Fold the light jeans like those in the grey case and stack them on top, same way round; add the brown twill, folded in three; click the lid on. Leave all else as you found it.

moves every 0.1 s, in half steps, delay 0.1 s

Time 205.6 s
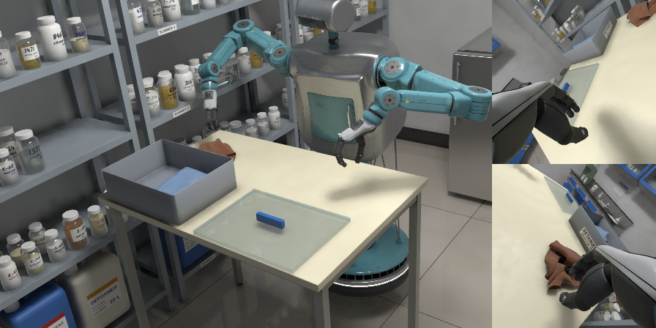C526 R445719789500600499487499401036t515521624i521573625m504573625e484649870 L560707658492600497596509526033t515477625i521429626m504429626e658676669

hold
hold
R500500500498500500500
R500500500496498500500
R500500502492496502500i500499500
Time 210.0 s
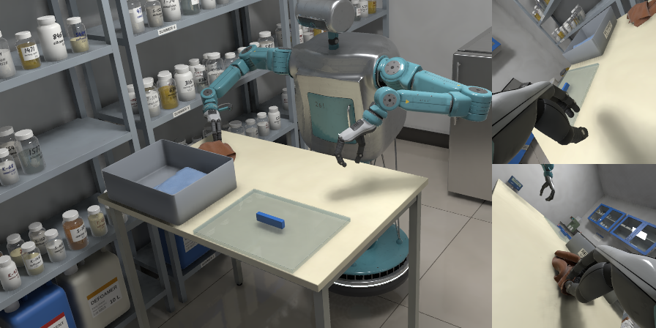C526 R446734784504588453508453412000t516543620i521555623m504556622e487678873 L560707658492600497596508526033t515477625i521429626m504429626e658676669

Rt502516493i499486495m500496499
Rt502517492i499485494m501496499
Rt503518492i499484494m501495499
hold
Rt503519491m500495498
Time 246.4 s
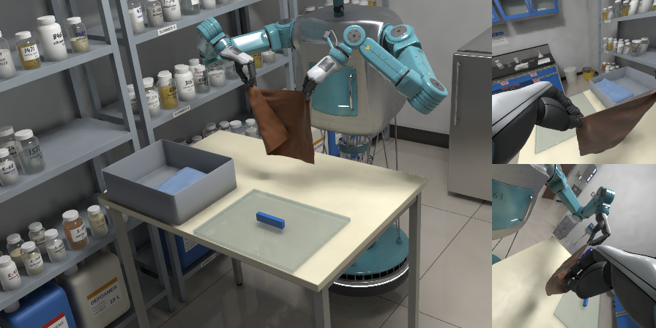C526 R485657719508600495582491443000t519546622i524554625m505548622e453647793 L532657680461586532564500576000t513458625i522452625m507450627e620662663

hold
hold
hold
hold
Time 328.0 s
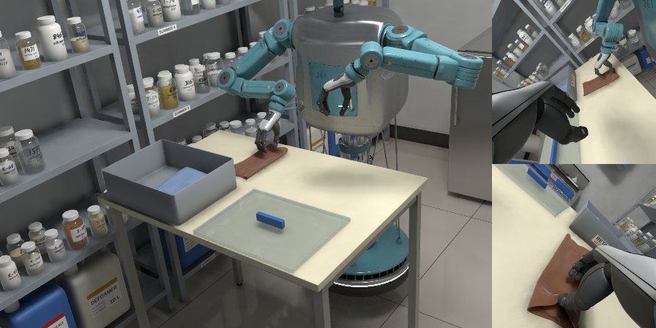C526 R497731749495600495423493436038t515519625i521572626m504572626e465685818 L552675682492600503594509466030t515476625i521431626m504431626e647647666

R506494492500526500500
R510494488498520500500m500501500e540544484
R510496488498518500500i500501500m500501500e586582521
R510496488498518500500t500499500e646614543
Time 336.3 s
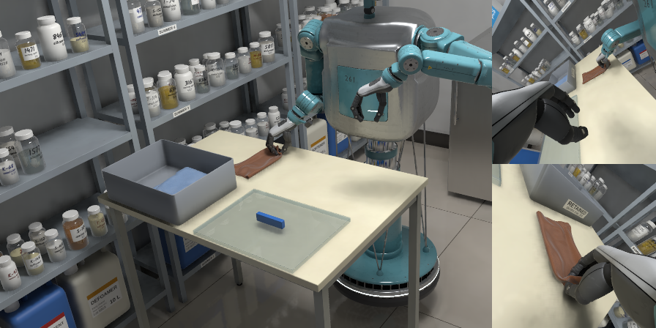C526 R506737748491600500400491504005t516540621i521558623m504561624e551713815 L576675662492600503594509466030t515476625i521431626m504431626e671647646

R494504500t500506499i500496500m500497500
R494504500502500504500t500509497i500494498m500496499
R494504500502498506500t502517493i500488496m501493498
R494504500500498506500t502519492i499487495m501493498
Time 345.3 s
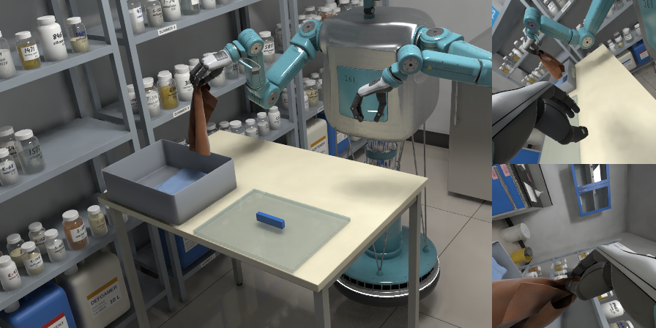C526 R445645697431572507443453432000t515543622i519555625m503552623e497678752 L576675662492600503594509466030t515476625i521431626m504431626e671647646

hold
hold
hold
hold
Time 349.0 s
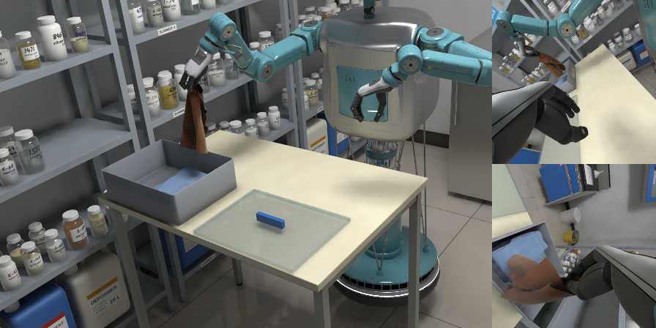C526 R440646696463581545436513424000t515544622i520555625m504553623e495649741 L576675662492600503594509466030t515476625i521431626m504431626e671647646

hold
hold
R500500500502500500500
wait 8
L500498500
R504498500500498500500 L498496498502498500500
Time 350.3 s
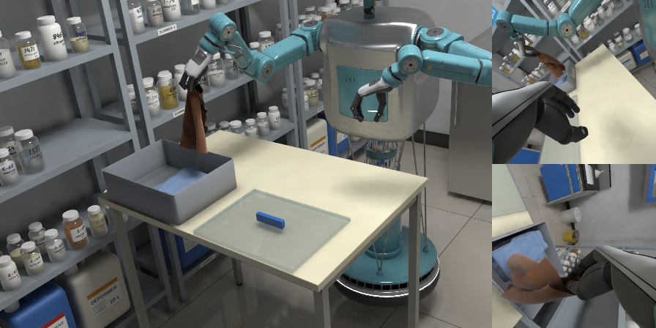C526 R440646696463581546436514424000t515544622i520555625m504553623e495649740 L576675662492600503594509466030t515476625i521431626m504431626e671647646

R508496500498498498500 L498494498502496500500
R512496500498498498500 L496490498504496498500
R516494500498496498500 L494486496504494498500
R518494502498496498500 L494482496506492498500
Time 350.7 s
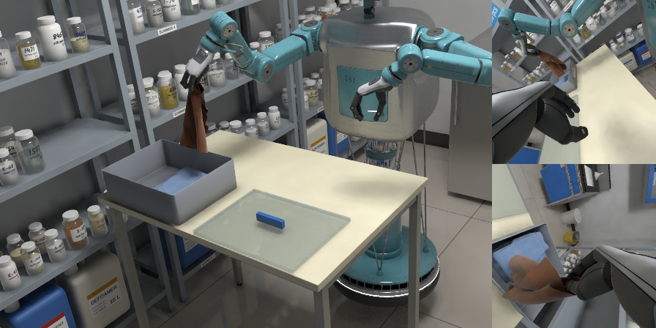C526 R442645696463582544437514423000t515544622i520555625m504553623e495650740 L575673662492600505594509468030t515476625i521431626m504431626e669647646

R522492502498494498500 L492480496508490498500
R528490502498494498500 L490476494510488496500
R532488500496492498500e516512486 L488474492510486496500
R536486500496492496500e550516456 L488470492510484498500
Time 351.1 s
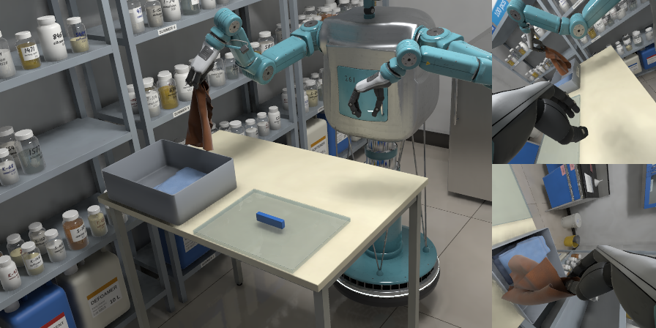C526 R447643697463583541441513420000t515544622i520555625m504553623e496652739 L574668661494599511597508477030t515476625i521431626m504431626e667645645

R540486502496490496500e568514445 L488470494512484498500
R546488502498490496500e572508447 L488468494514482496500
R548484502498490496500e572498451 L488468494514482496500
R552484502496488494500e574490455 L488470496514482498500t500501500i500499500m500499500
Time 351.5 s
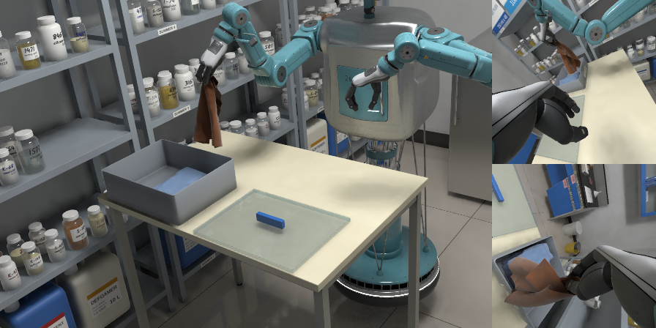C526 R454641697462585536447512416000t515544622i520555625m504553623e507654731 L571663660494598518599508488030t515476625i521431626m504431626e664644644

R556482502496488494500e576484459 L488472496514482500500
R556482502496488494500e572478465 L488472496514484498500
R544488500498490494500e554482476 L488474498514484498500
R520492500 L488474500512484500500
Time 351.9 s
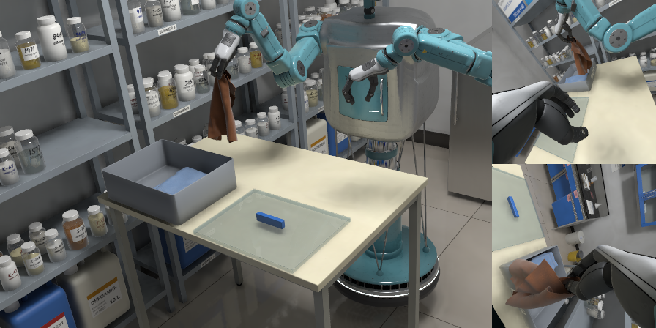C526 R466638697463588530455511411000t515544622i520555625m504553623e523651722 L569656659493596527600507501032t515476625i521430626m504430626e662642643

R504498500500498500500 L494484500508490500500
R500500500
hold
hold
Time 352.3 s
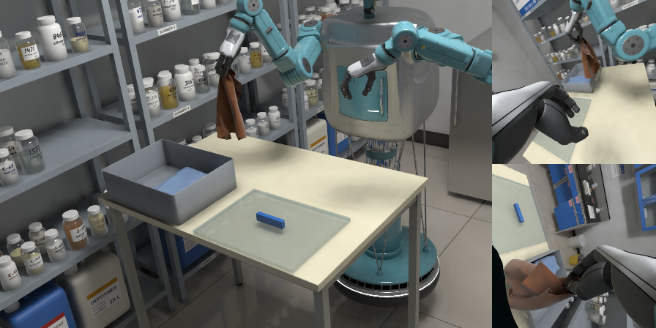C526 R468637697463589528457511410000t515544622i520555625m504553623e526650721 L567653659491594533599506509032t515477625i521430626m504430626e661641643

hold
hold
hold
hold
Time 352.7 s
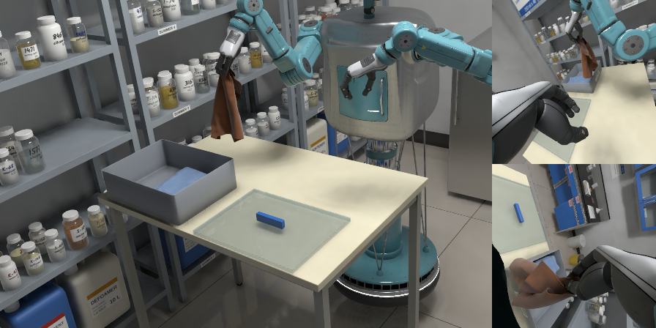C526 R468637697463589528457511410000t515544622i520555625m504553623e526650721 L567653659491594533599506509032t515477625i521430626m504430626e661641643

hold
hold
hold
hold
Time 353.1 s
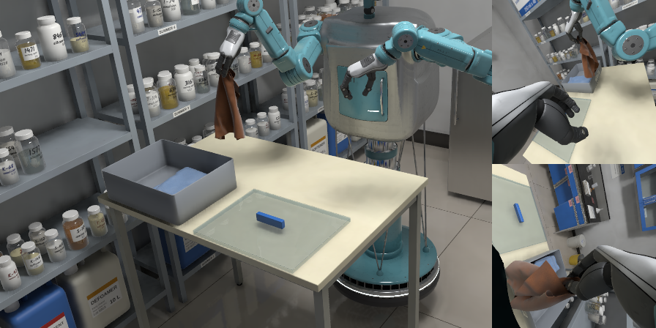C526 R468637697463589528457511410000t515544622i520555625m504553623e526650721 L567653659491594533599506509032t515477625i521430626m504430626e661641643

hold
hold
hold
hold
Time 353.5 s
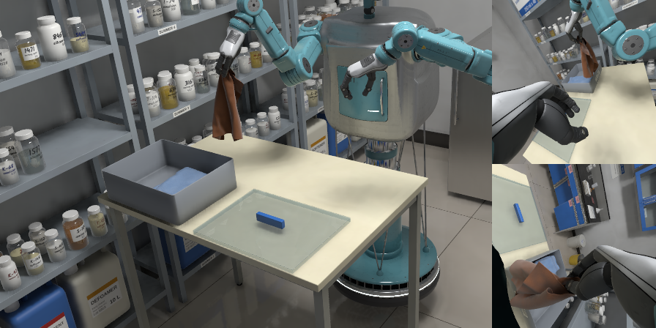C526 R468637697463589528457511410000t515544622i520555625m504553623e526650721 L567653659491594533599506509032t515477625i521430626m504430626e661641643

hold
hold
hold
hold
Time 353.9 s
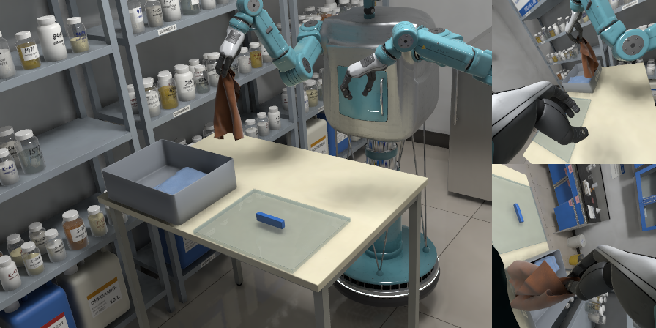C526 R468637697463589528457511410000t515544622i520555625m504553623e526650721 L567653659491594533599506509032t515477625i521430626m504430626e661641643

hold
hold
hold
hold
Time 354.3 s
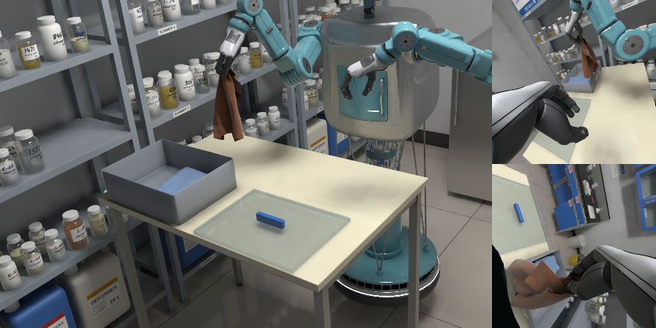C526 R468637697463589528457511410000t515544622i520555625m504553623e526650721 L567653659491594533599506509032t515477625i521430626m504430626e661641643

hold
hold
hold
hold
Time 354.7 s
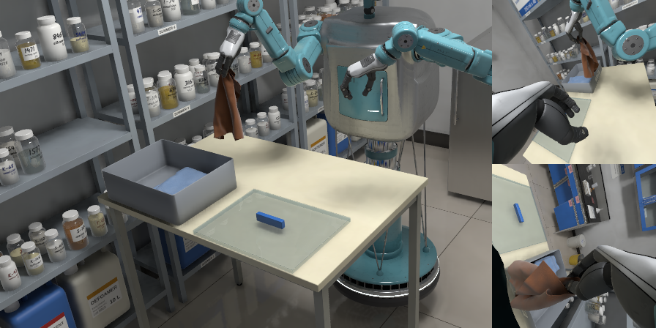C526 R468637697463589528457511410000t515544622i520555625m504553623e526650721 L567653659491594533599506509032t515477625i521430626m504430626e661641643

hold
hold
hold
hold
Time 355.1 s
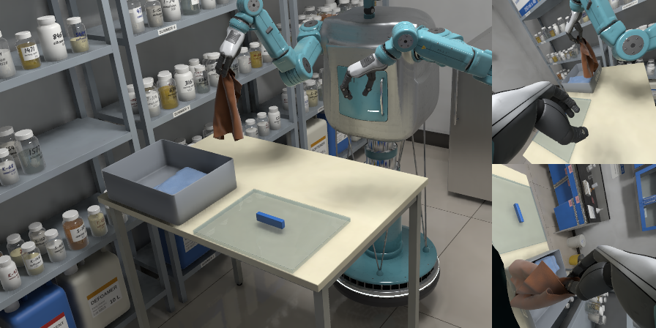C526 R468637697463589528457511410000t515544622i520555625m504553623e526650721 L567653659491594533599506509032t515477625i521430626m504430626e661641643

hold
hold
hold
hold
hold
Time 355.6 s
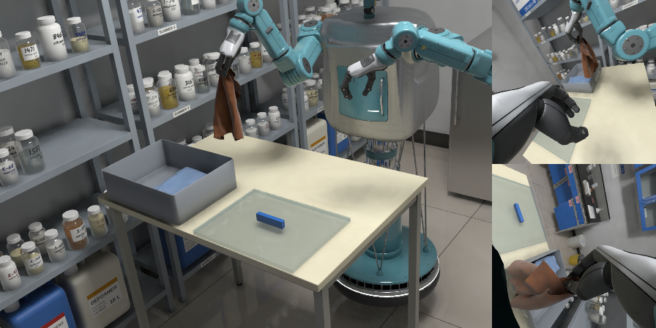C526 R468637697463589528457511410000t515544622i520555625m504553623e526650721 L567653659491594533599506509032t515477625i521430626m504430626e661641643

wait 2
L500500500500498500500i500501500
R500500500498500500500
R498502500496500502500 L498498500
R498502500496498502500e496512504 L498498500502498500500
R498502500494498502500e494512504 L498498502
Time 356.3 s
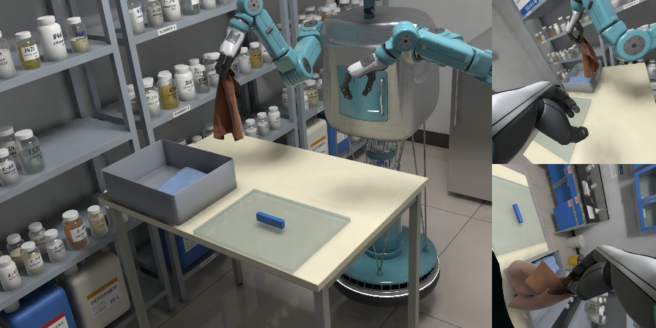C526 R468637697463589527457509410000t515544622i520555625m504553623e526650721 L567653659491594532599507510031t515477625i521431626m504430626e661641643

R496502500492498504500e492516506 L498498502502496500500
R496504500488496504500 L498496502504496500500
R496504500486496504500e496522506 L498494502504494500500i500499500
R498506500486496506500 L498494502504494500500
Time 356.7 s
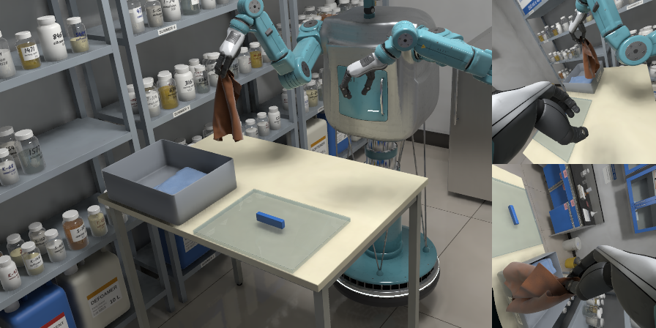C526 R467637697460589521459503409000t515544622i520555625m504553623e525653722 L567652660490593534599506513031t515477625i521431626m504430626e661640643

R496506500484496506500e494528508 L496494502506494500500
R496506500482494506500e490532512 L496494502506492500500
R496506502482494506500e486534514 L496494504506492500500
R496508502480492506500e486536516 L496492504506492500500
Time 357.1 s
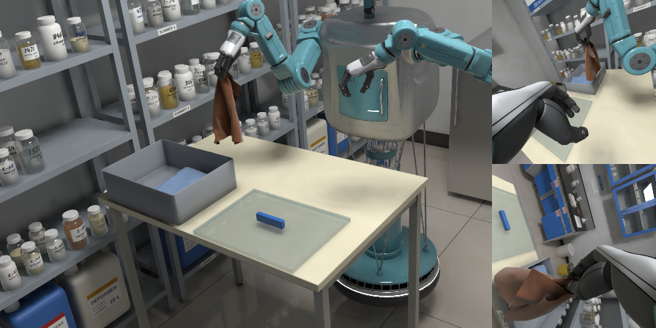C526 R466639696455589507463489408000t515544622i520555625m504553623e523661725 L566651660488592537598506518032t515477625i521430626m504430626e661640643

R498508502480492504500e486536518 L496492504506492500500
R498506502480494504500e486534520 L494492502506490500500
R498506502480494504500e486534520 L494494504508490500500
R498506502478492502500e486532520 L496494504508490500500
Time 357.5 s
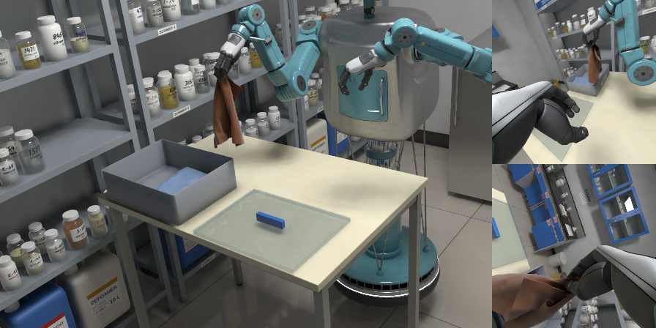C526 R466640696453588493468476409000t515543622i520555625m504553623e521667727 L565649661486590540597505524032t515477625i521430626m504430626e661639643

R498506502478492498500e486528520 L496492504506492502500
R502502504482494492500e486518518 L496492502506492502500
R506500504484494488500e484510514 L496492504506492502500t500501500m500499500
R512500502486494484500e484506512 L496494504508490500500
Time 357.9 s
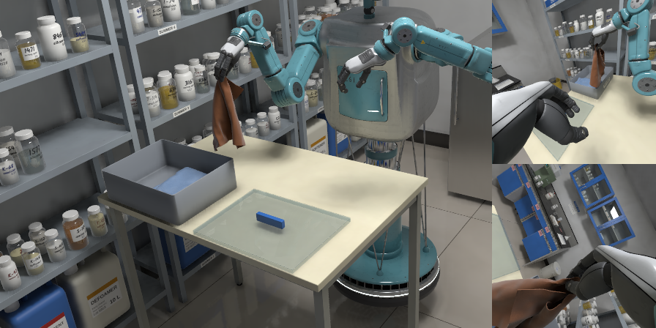C526 R466641696455586478472463412000t515543622i520555625m504553624e518672732 L564647662482588544595504531032t515477625i521430626m504430626e661639643

R516500500488492482500e484502510 L496492504508490500500
R520498500490492480500e486500508 L496492504506492502500
R522496500490492480500e480502514 L496492504506492502500i500499500
R524496500490492482500e454514538 L496494502506490502500
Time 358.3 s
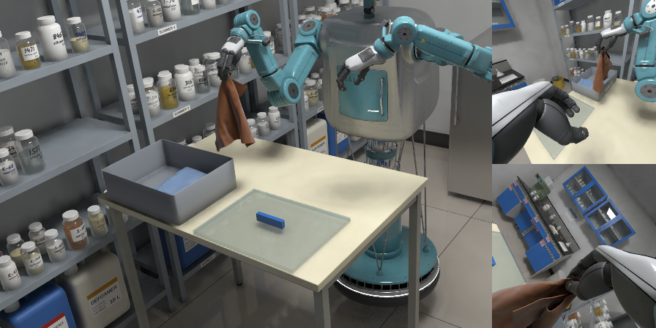C526 R470641696469589467471458414000t515543622i520555625m504553624e513673735 L563646663478585547593503538033t515477625i521430626m504429626e661638643

R526498500490492480500e450516546 L494492502506490502500
R528500502492492480500e460512540 L494492504506492502500
R534498500492490480500e472508532 L496492506506492502500
R540498500492490482500e476510528 L498494504508492502500
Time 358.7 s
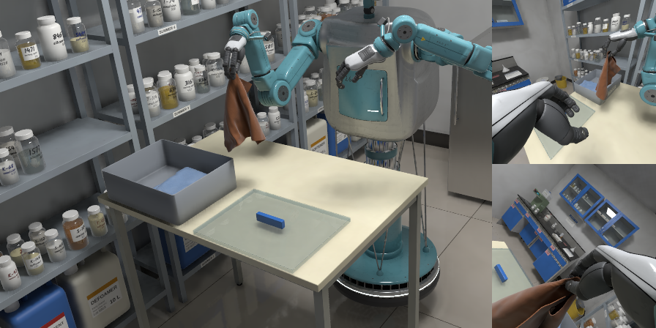C526 R477640696483590460470457415000t515543622i520555625m504553624e505676743 L561644664473583549590503544033t515477625i521429626m504429626e661638643

R544496500492490484500e480508522 L496494504508492502500
R548496498496492488500e484504518 L496492504506490502500
R550492496500492494500e484498516 L496492504506490502500t500501500m500499500
R550488498502494498500e478490518 L496492504506492502500
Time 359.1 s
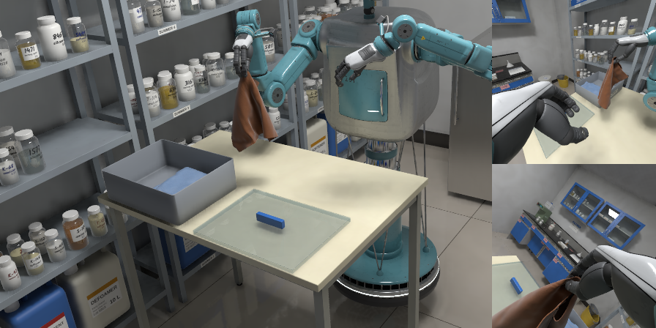C526 R486640695494590456471456415000t515543622i520555625m504553624e502677746 L560643665469580551587502549033t515477625i521429626m504429626e662638643

R550486498502494498500e472482518 L496494504506492502500
R548484496504494498500e470474516 L496492504506490504500
R548480496504494498500e470464512 L496492504506490504500i500499500
R550478498506496500500e470458510 L496492504506492504500
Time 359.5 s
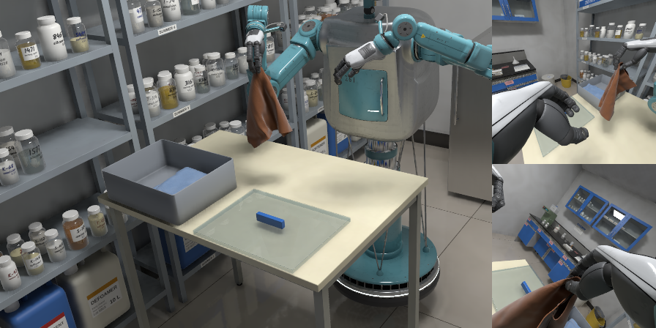C526 R497637695498591458475459412000t515543622i520555625m504553624e494671750 L559641666463577553583501556035t515478624i521429626m504428626e662637643

R548478498506496500500e470452508 L496494504506492502500
R544478498506496500500e476450504 L498494502504492502500
R542480496508496498500e480450502 L498494502504494502500
R540480498508498500500e484450500 L498494502504494502500
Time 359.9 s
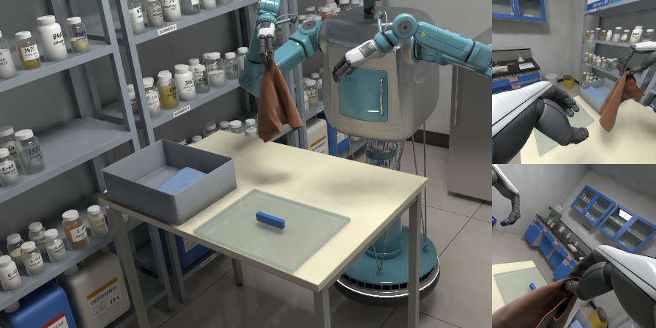C526 R506633695498592462477463410000t515543622i520555625m504553624e490663751 L558639666460574553580500560035t515478624i521428626m504428626e662637643

R534482498506498500500e488456498 L498496502504494502500
R528484498504498500500e492462498 L498498502504496502500
R524488498504498500500e494468498 L498498502502498502500
R520490498e496472500 L498496502502498502500
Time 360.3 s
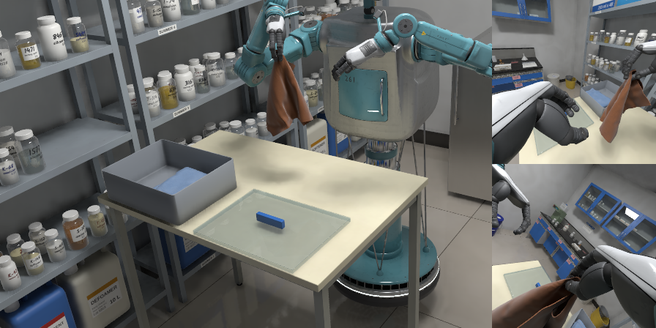C526 R514629695499594467478467408000t515543622i520555625m504553624e487654751 L558638667456572554578500563035t515478624i521428626m504428626e663637644

R516492500502500500500e498478498 L498498502502496502500
R510494500502500500500e498484500
R506496500e496486504 L500500500
Re496490506
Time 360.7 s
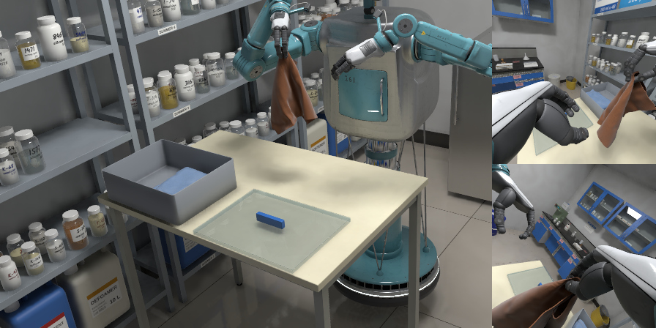C526 R517627694498595469478469407000t515543622i520555625m504553624e486648751 L557638667454571554576500565035t515478624i521428626m504428626e663637644

hold
hold
hold
hold
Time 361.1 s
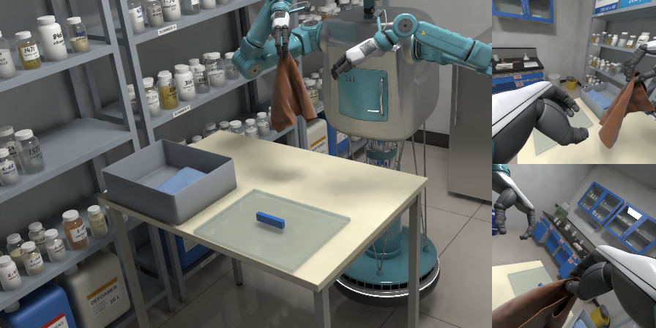C526 R518627695498595469478469407000t515543622i520555625m504553624e486648751 L557638667454571554576500565035t515478624i521428626m504428626e663637644

hold
hold
hold
hold
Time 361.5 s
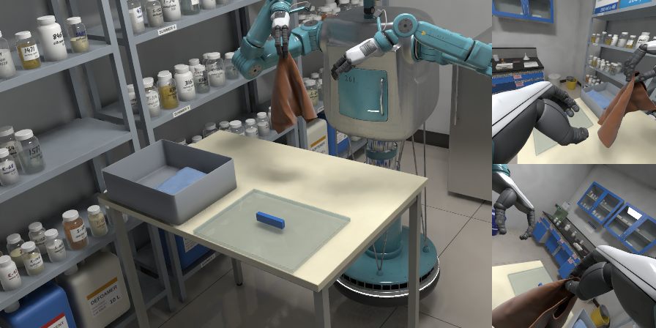C526 R518627695498595469478469407000t515543622i520555625m504553624e486648751 L557638667454571554576500565035t515478624i521428626m504428626e663637644

hold
hold
hold
hold
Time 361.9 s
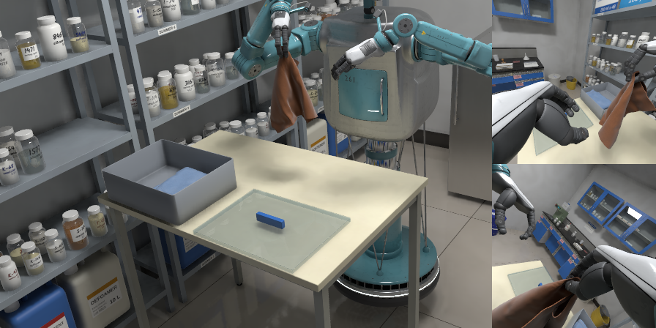C526 R518627695498595469478469407000t515543622i520555625m504553624e486648751 L557638667454571554576500565035t515478624i521428626m504428626e663637644

hold
hold
hold
hold
hold
